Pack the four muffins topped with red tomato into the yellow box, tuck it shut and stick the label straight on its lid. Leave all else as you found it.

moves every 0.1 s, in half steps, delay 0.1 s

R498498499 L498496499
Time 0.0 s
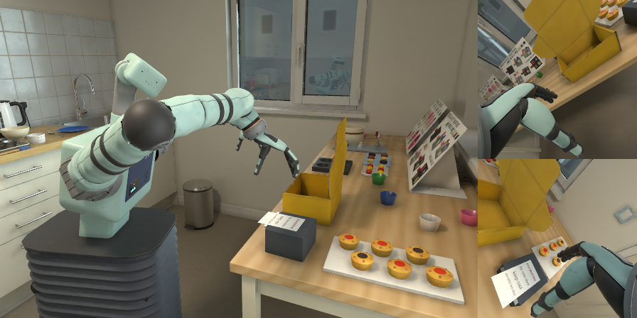C517 R525571460500600500599500487081t513490603i518589604m503590605e461526400 L511586574500600500401500513081t513510603i518411604m503410605e439560630

R496498499502500499500
R495502505507500502500
R492508515517502508500 L496496499
R486514525530504512500e506520490
R480520534542504517500e506528484
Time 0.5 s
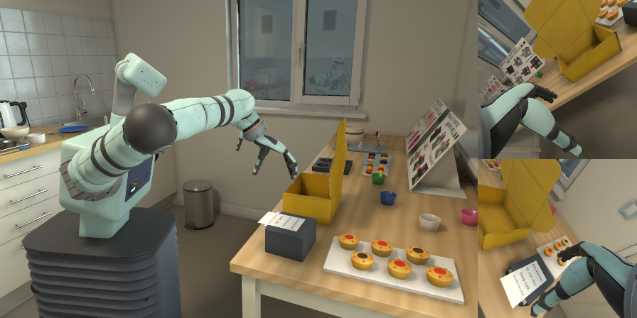C517 R524573463496599509599505486081t513490603i518589604m503590605e461528399 L511586574500600500401500513081t513510603i518411604m503410605e439560630

R475516544554508523500e507536479
R471510552564514528500e505544474
R468500557576518535500e504554470
R472482555587526545500e501562466
R478460548595532553500e496566464
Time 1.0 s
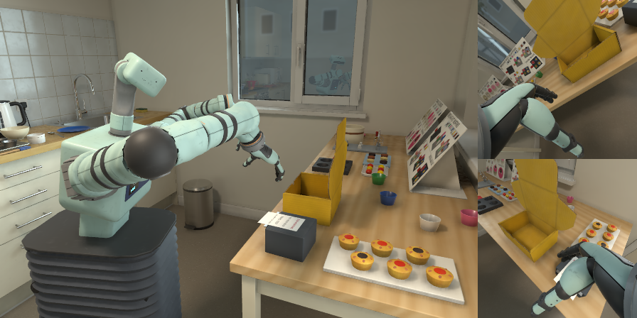C517 R517575479478573565591539487081t513490603i518589604m503590605e462538393 L511586574500600500401500513081t513510603i518411604m503410605e439560630

R490440532602538561500e489570459
R506422507609546572500e483570459
R524412475613552581500e474572457
R547412437617554588500e467574457
R566426399621556593500e462574461
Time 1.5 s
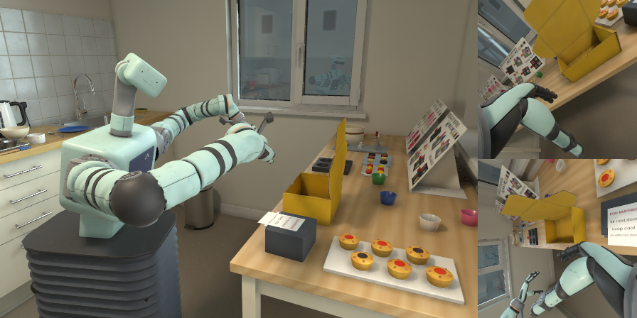C517 R520553482503472596548584523081t513490603i518589604m503590605e458555382 L511586573500600500401500513081t513510603i518411604m503410605e439561630

R578452362624558599500e454572461
R580484331625560601500
R570526309625560601500
R551564301626560596500
R527596304622564591500e437546474
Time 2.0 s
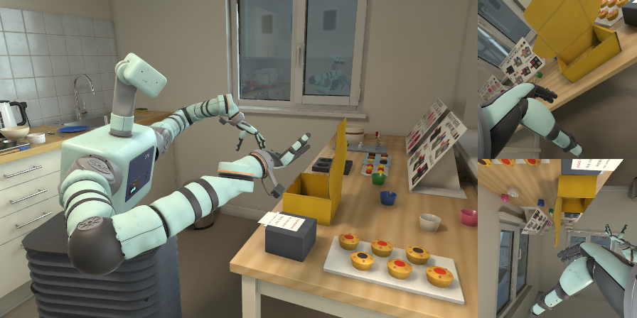C517 R542549436586449504517536592081t513490603i518589604m503590605e444570371 L511586573500600500401500513081t513510603i518411604m503410605e439561630

R498618320617566586500e438534478
R469626343609566580500e441522481
R445620368603566571500e444516484
R430602395594566563500e453504488
R424578421586564555500e464494491
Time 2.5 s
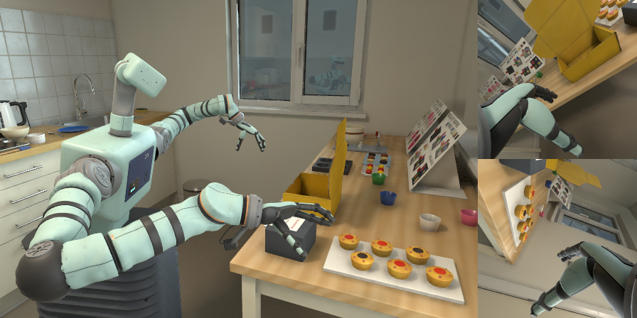C517 R535584391569549447570472566081t513490603i518589604m503590605e426578365 L511586573500600500401500513081t513510603i518411604m503410605e439560630

R426554443577562547500e473490493
R430534463569558541500e480488495
R436516478560550536500e487486497
R444504486550544530500e491486498
R452498492542540524500e496488499
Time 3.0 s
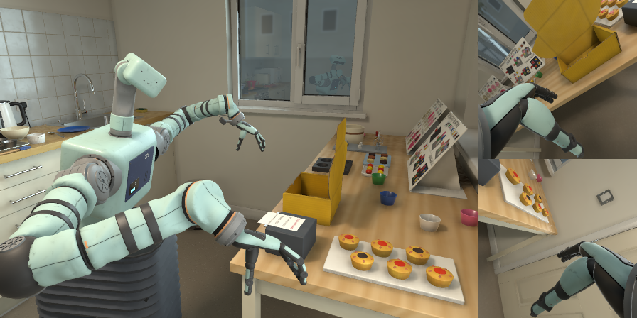C517 R515597380518595476598482502081t513490603i518589604m503590605e417574364 L511586573500600500401500513081t513510603i518411604m503410605e439560630

R460492497532532520500e493490498
R466490499525524516500e496488499
R477490500518518512500e500494500
R484492502510512508500e504496501
R490496501505506503500
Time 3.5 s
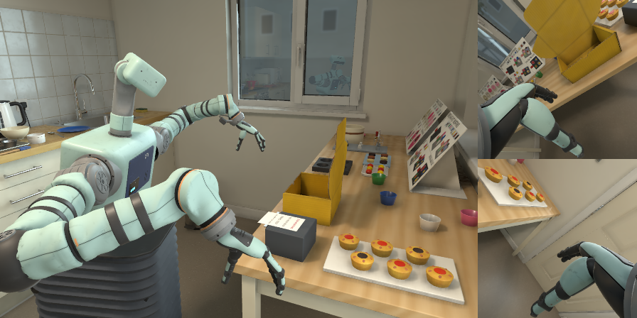C517 R506596380501600499597499475081t513490603i518589604m503590605e415571363 L511586573500600500401500513081t513510603i518411604m503410605e439560630

hold
hold
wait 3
R496494501
hold
hold
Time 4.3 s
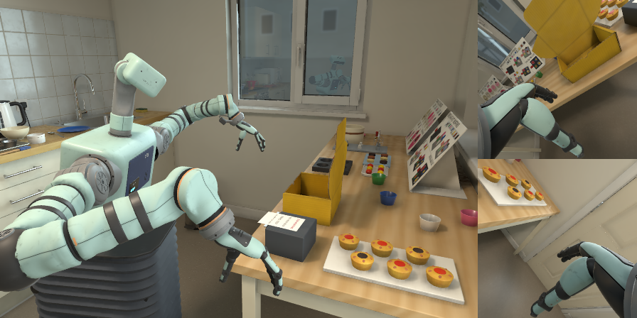C517 R505596381500600500596500474081t513490603i518589604m503590605e414571363 L511586573500600500401500513081t513510603i518411604m503410605e439560630

hold
R496490501e496484499 L496492501
R494476502e490448501 L494476502499500498500e491464498
R494458500e488424503 L494460502e482428497
R492446500499500498500e491424505 L492448502e479406493
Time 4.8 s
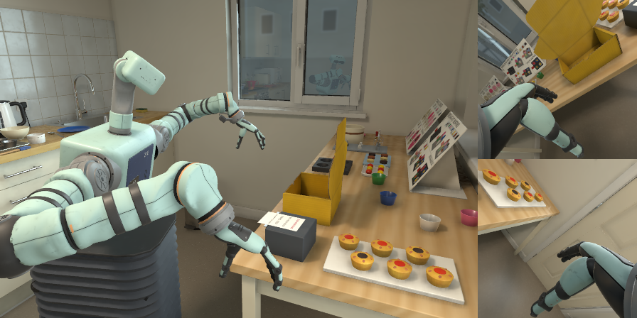C517 R506592381500600500596500474081t513490603i518589604m503590605e413565363 L512582573500600500401501513081t513510603i518411604m503410605e438558630

R494444500e497438505 L494444500e485410492
R499448498e501452504 L498448499e485412490
R502462499e503468503 L500462500e485418490
R500466500e502470501 L500466500e484414486
R500466500e501468504 L499464502e479392477
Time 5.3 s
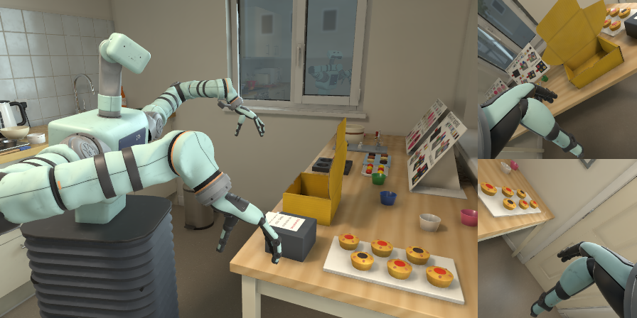C517 R505579380501600500596499473081t513490603i518589604m503590605e412548365 L511569573500600500401500513081t513510603i518411604m503410605e434534628

R498470501e503468503 L499468502e477368463
R498480501500500500500e503474503 L499478502500500500500e485382459
R500496500e504490501 L498494501e496438472
hold
R501498502
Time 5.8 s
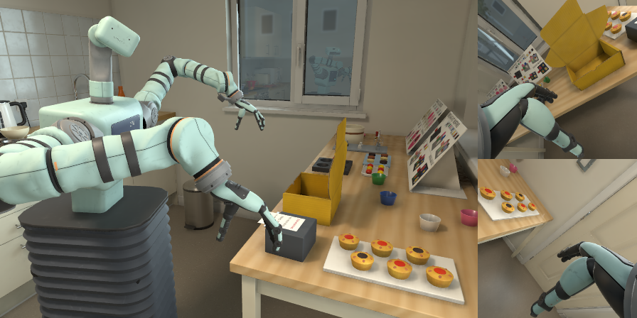C517 R505575380500600500596500474081t513490603i518589604m503590605e412540365 L511565573500600500401500513081t513510603i518411604m503410605e429506619

R499492502500500500500
hold
B500499502
B501497509
B502494520
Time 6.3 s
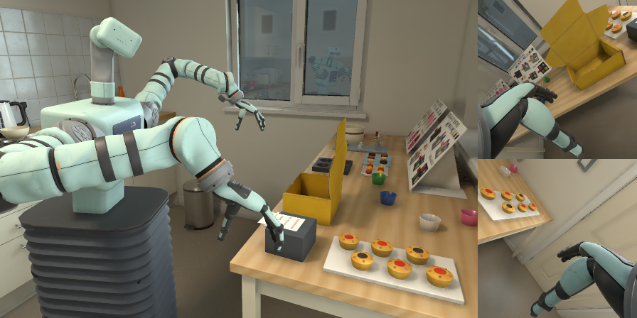C517 R506575381500600500597500474081t513490603i518589604m503590605e412540365 L511565574500600500401500512081t513510603i518411604m503410605e429506619

B503491532
B505488542
B506485552
B507483561
B508481567
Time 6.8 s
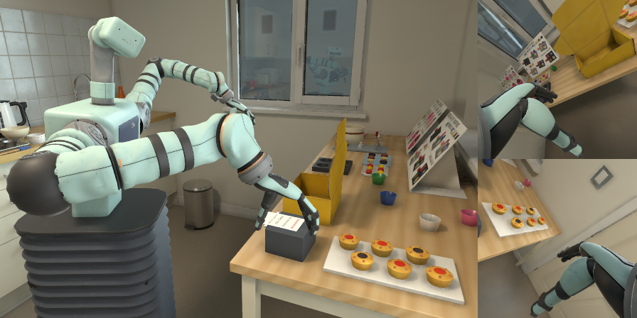C517 R525575394500600500599500490081t513490603i518589604m503590605e432540363 L500565585500600500400500496081t513510603i518411604m503410605e414506618

B509479571
B509479575
B509479575
B509479574
B509480571
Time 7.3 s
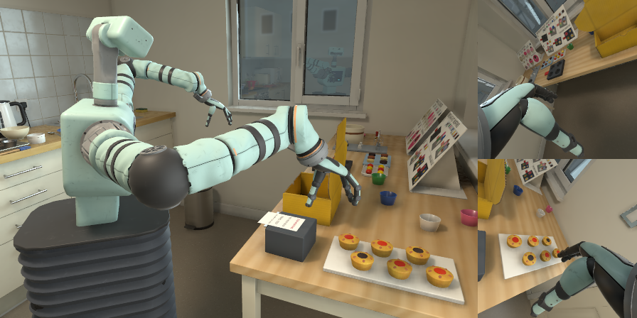C517 R554575423500600500598500518081t513490603i518589604m503590605e472540368 L477565600500600500405500469081t513510603i518411604m503410605e385506608

B508481567
B507483560
B506485551
B504488541
B503491531
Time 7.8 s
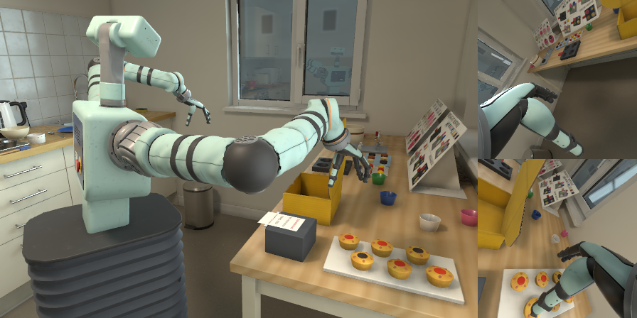C517 R571575453500600500592500540081t513490603i518589604m503590605e506540381 L455565607500600500415500448081t513510603i518411604m503410605e363506593

B502494520
hold
hold
hold
hold
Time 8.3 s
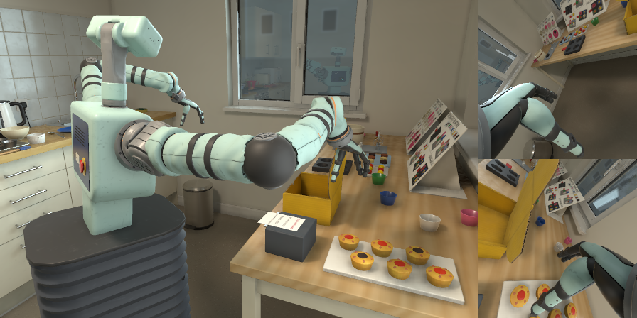C517 R573575460500600500590500544081t513490603i518589604m503590605e514540386 L450565608500600500417500444081t513510603i518411604m503410605e358506588

hold
hold
R508512483498492499500t500505501i500495501m500495500
R518530466496484495500
R528546451494478493500i500495501m500495500
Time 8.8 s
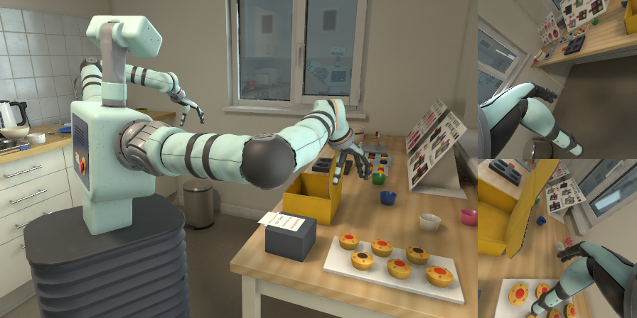C517 R575577457501600499588500548081t513492604i518586605m503587605e513540385 L450565608500600500417500444081t513510603i518411604m503410605e358506588

R534556441494474493500t500505500i500496500m500495500
R536562436494472493500t500506501i500497501m500498500
R538564434492470492500t500520501i500488501m500494500
R538564434492470492500t500504500i500498500m500498500
R538564436492470492500t500515500i500491500m500494500
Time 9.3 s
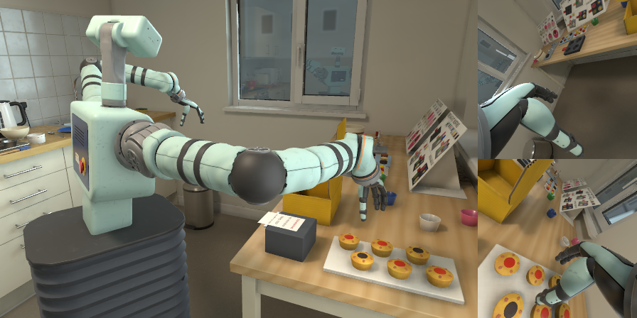C517 R585594440508599494572499570060t513505606i518576607m503581605e509545380 L450565608500600500417500444081t513510603i518411604m503410605e358506588

R536562436491470490500t500491499i500505499m500501500
R535560439491472490500
R527548449492476492500i500506499
R519532464495482495500
R510514483497492497500
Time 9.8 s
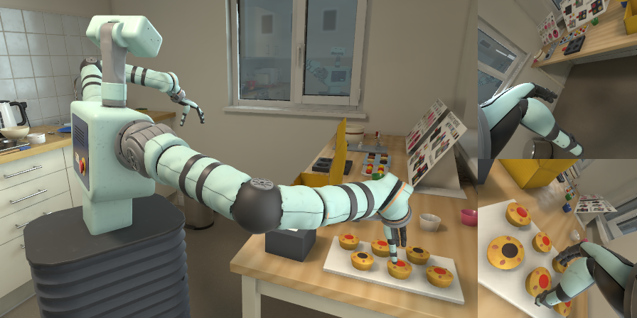C517 R595611424517598490552500586068t513500605i518580605m503581605e509559382 L450565608500600500417500444081t513510603i518411604m503410605e358506588

R501502496
hold
hold
hold
hold
R499496502
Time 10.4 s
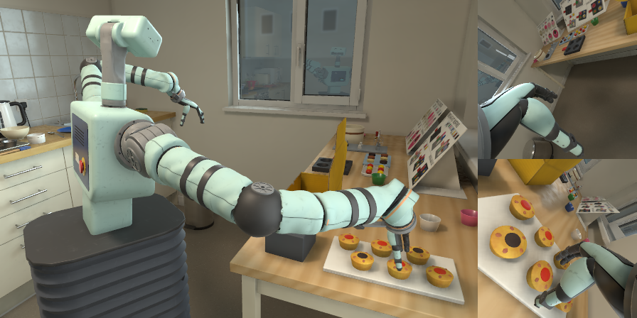C517 R595612423518598490550500586069t513499605i518580605m503581605e509561383 L450565608500600500417500444081t513510603i518411604m503410605e358506588

hold
hold
hold
R501520502t500505500i500494500m500494500
R503544503t500511500i500488500m500489500
R503542503t500512500i500487500m500488500
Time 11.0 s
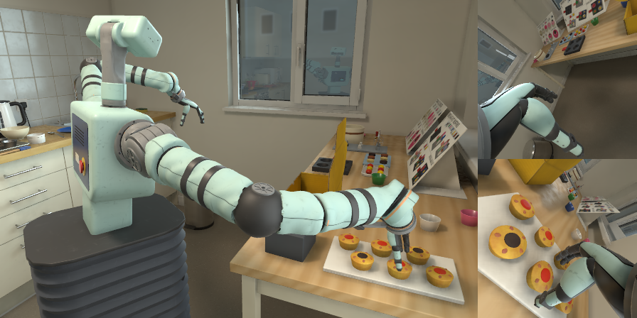C517 R596614423518598490550500586068t513499605i518579605m503580605e510563384 L450565608500600500417500444081t513510603i518411604m503410605e358506588

R501528502t500501500i500499500m500499500
R498512501t500505500i500497500m500498500
Rt500509500i500494500m500497500
Rt500512499i500491499m500495499
Rt501511499i500492499m500495499
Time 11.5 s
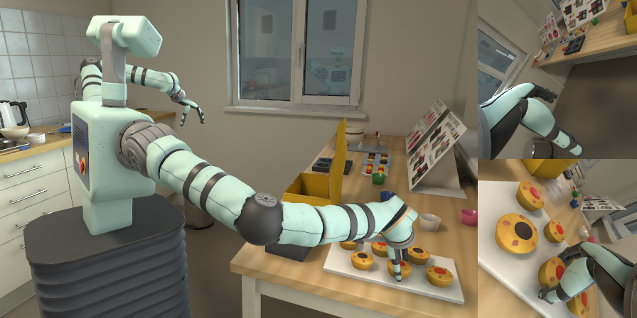C517 R596622424518598490550500586047t513510605i518568605m504570605e510567386 L450565608500600500417500444081t513510603i518411604m503410605e358506588

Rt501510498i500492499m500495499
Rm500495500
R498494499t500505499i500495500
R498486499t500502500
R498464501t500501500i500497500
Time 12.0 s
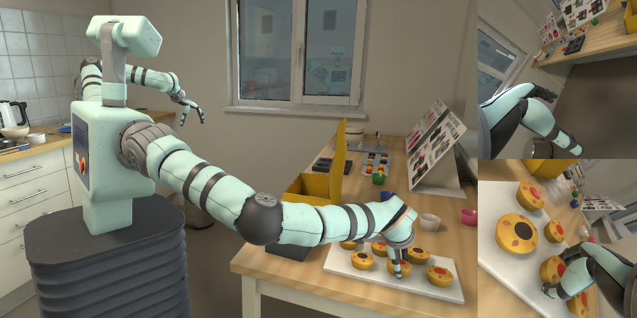C517 R596622424518598490550500586034t513517604i518563605m504564605e510567386 L450565608500600500417500444081t513510603i518411604m503410605e358506588

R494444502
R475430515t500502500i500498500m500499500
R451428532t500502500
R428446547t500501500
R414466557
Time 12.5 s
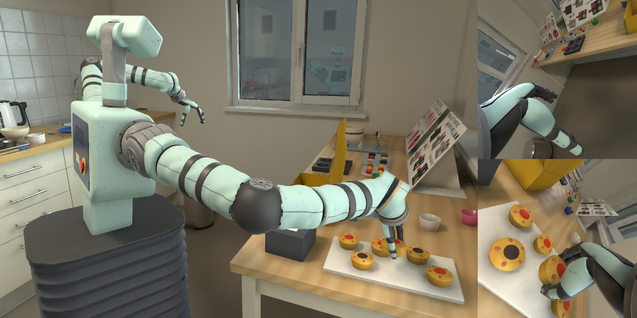C517 R592608427518598489550500586036t513514604i518563605m504564605e508557380 L450565608500600500417500444081t513510603i518411604m503410605e358506588

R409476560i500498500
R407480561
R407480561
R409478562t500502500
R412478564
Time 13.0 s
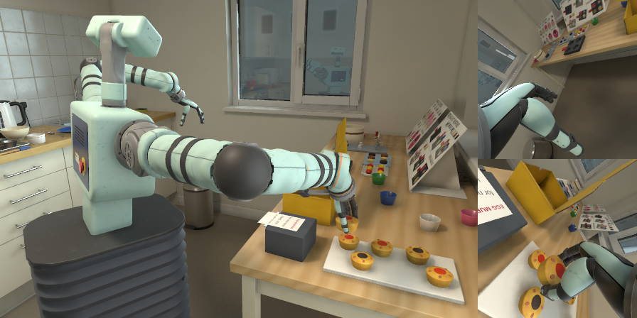C517 R568601444519598489550500586037t513513604i518563606m504564605e502539375 L450565608500600500417500444081t513510603i518411604m503410605e358506588

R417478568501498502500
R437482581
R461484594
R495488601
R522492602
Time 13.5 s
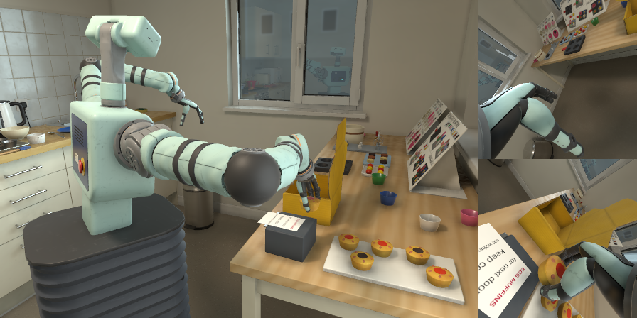C517 R550596466518598489550500587038t513513604i518563606m504564605e509547380 L450565608500600500417500444081t513510603i518411604m503410605e358506588

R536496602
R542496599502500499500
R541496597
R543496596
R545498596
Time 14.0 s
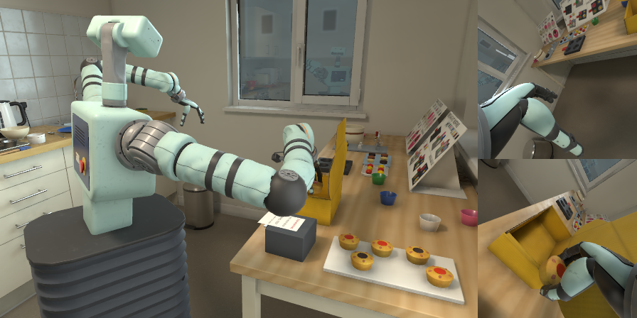C517 R560596494517598489550501587038t513513604i518563606m504564605e524564407 L450565608500600500417500444081t513510603i518411604m503410605e358506588

R547498595
R547498595
R545498589
R537500573
R526498551
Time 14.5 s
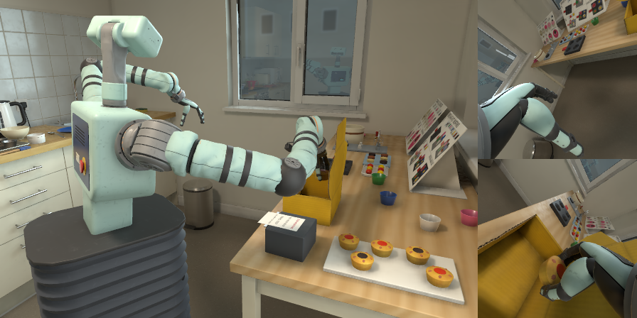C517 R573596521517598489550501587038t513513604i518563606m504564605e528565438 L450565608500600500417500444081t513510603i518411604m503410605e358506588

R515498523
R507500502
hold
hold
hold
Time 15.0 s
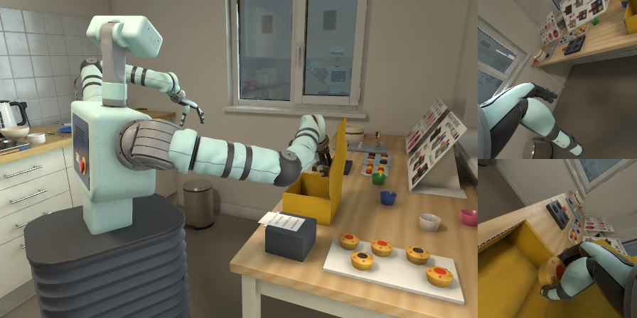C517 R576596529518598490550500587038t513513604i518563606m504564605e528564447 L450565608500600500417500444081t513510603i518411604m503410605e357507588

hold
R501498496
hold
hold
hold
R499518496
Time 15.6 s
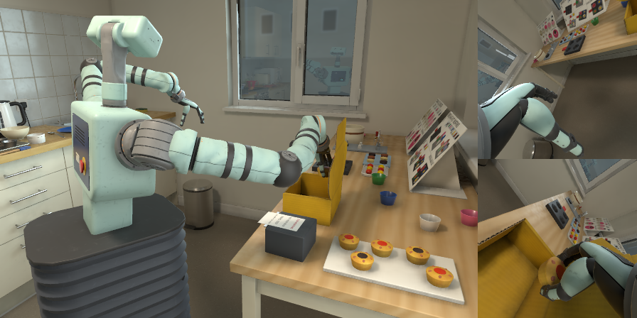C517 R577596528518598490550500587038t513513604i518563606m504564605e528564446 L450565608500600500417500444081t513510603i518411604m503410605e357507588

R499542496
R501562496
R501576498
R499578498
R499568496
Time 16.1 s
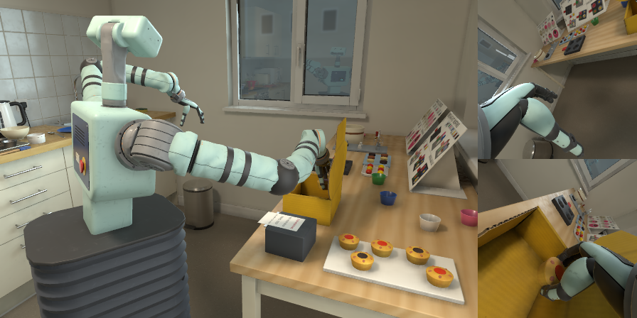C517 R577610528518598490550500587038t513513604i518563606m504564605e526571447 L450565608500600500417500444081t513510603i518411604m503410605e358507588

R497554497
R499538496
R499518498
R498504499
hold
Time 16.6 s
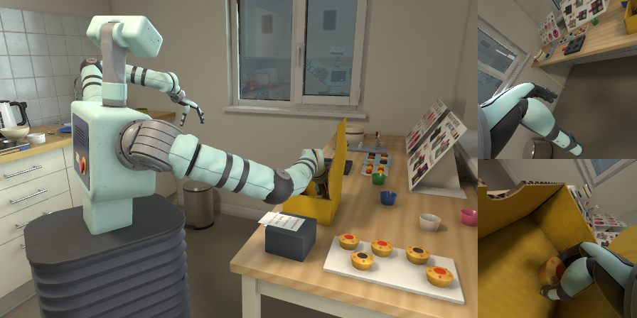C517 R577624528518598490550500587038t513513604i518563606m504564605e523577448 L450565608500600500417500444081t513510603i518411604m503410605e357507588

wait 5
Rt500501500i499500500m500501500
R498494499t500495501i500507501m500508501
Rt500488500i500514500m500514500
Rt500486500i500515499m500515500
hold
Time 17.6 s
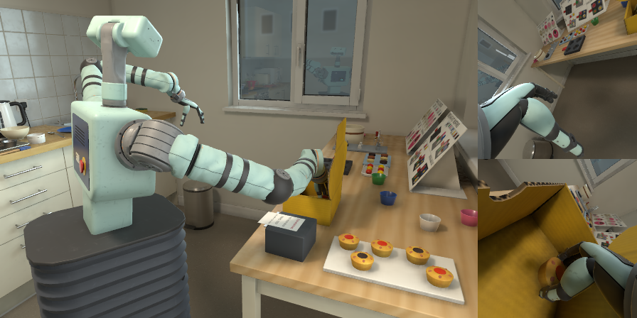C517 R577624528518598490550500587049t513508605i518570606m504570606e523577448 L450565608500600500417500444081t513510603i518411604m503410605e357507588

R499498496
Ri500502500
hold
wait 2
R498496499
R498494499
